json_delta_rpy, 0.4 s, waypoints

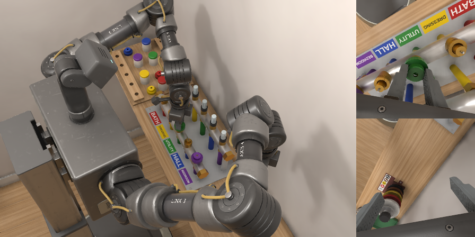R 404 -335 388, 0 0 -100, 76 65 0, 110. L 391 69 138, 0 0 -100, 72 69 0, 26. Base. Camera -54 -722 1422, 28 51 -81, 87 -50 -1

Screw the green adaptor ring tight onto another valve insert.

{"right": {"position": {"x": 1.6, "y": 0.1, "z": -0.6}, "rotation": {"roll": 0.0, "pitch": 0.1, "yaw": 0.0}}, "left": {"position": {"x": 0.3, "y": 0.9, "z": 2.9}, "rotation": {"roll": -0.2, "pitch": 0.3, "yaw": 0.0}, "grip": 0.14}}
